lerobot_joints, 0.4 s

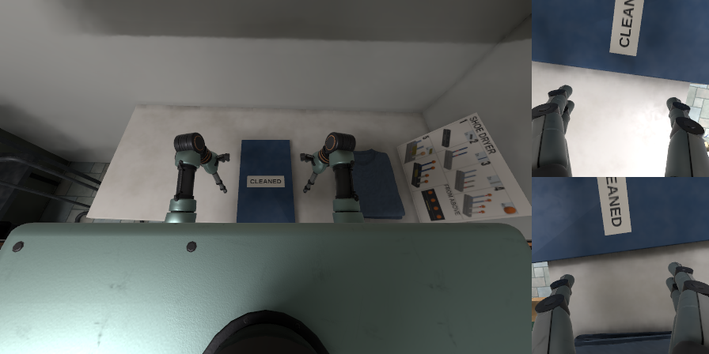R joints 4 0 97 16 -101 7, 440 -173 118, -1 27 -96, 100 -7 -3, 126, tips 0 -75 146, 12 74 146, -12 74 147. L joints 4 1 97 17 -101 8, 439 180 116, -1 -27 -96, -100 -8 3, 126, tips 0 75 146, 12 -74 147, -12 -74 146. Torso joints 901. Base. Head 0 66. Camera 113 1 819, 41 0 -91, 0 -100 0
{"right_j1.pos": 4.3, "right_j2.pos": -0.2, "right_j3.pos": 96.9, "right_j4.pos": 15.9, "right_j5.pos": -100.9, "right_j6.pos": 7.5, "right_grip.pos": 100, "right_thumb_x.pos": 0.0, "right_thumb_y.pos": -75.0, "right_thumb_z.pos": 145.6, "right_index_x.pos": 11.5, "right_index_y.pos": 73.7, "right_index_z.pos": 146.4, "right_middle_x.pos": -11.5, "right_middle_y.pos": 73.8, "right_middle_z.pos": 146.5, "left_j1.pos": 4.1, "left_j2.pos": 1.2, "left_j3.pos": 96.7, "left_j4.pos": 17.3, "left_j5.pos": -100.6, "left_j6.pos": 8.0, "left_grip.pos": 100, "left_thumb_x.pos": 0.0, "left_thumb_y.pos": 75.4, "left_thumb_z.pos": 145.7, "left_index_x.pos": 11.5, "left_index_y.pos": -74.0, "left_index_z.pos": 146.7, "left_middle_x.pos": -11.5, "left_middle_y.pos": -74.3, "left_middle_z.pos": 146.4, "t1.pos": 900.6, "forward.pos": 0.0, "left.pos": 0.0, "turn_left.pos": 0.0, "pan.pos": 0.0, "tilt.pos": 65.8}

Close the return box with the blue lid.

{"right_j1.pos": 4.1, "right_j2.pos": -1.0, "right_j3.pos": 89.1, "right_j4.pos": 15.7, "right_j5.pos": -93.1, "right_j6.pos": 5.8, "right_grip.pos": 100, "right_thumb_x.pos": 0.0, "right_thumb_y.pos": -76.0, "right_thumb_z.pos": 145.2, "right_index_x.pos": 11.5, "right_index_y.pos": 72.9, "right_index_z.pos": 147.1, "right_middle_x.pos": -11.5, "right_middle_y.pos": 73.9, "right_middle_z.pos": 146.4, "left_j1.pos": 3.7, "left_j2.pos": 0.9, "left_j3.pos": 89.1, "left_j4.pos": 18.0, "left_j5.pos": -92.4, "left_j6.pos": 5.5, "left_grip.pos": 100, "left_thumb_x.pos": 0.0, "left_thumb_y.pos": 76.0, "left_thumb_z.pos": 145.3, "left_index_x.pos": 11.5, "left_index_y.pos": -73.3, "left_index_z.pos": 146.9, "left_middle_x.pos": -11.5, "left_middle_y.pos": -73.8, "left_middle_z.pos": 146.4, "t1.pos": 900.6, "forward.pos": 0.0, "left.pos": -0.1, "turn_left.pos": 0.0, "pan.pos": 0.0, "tilt.pos": 65.8}
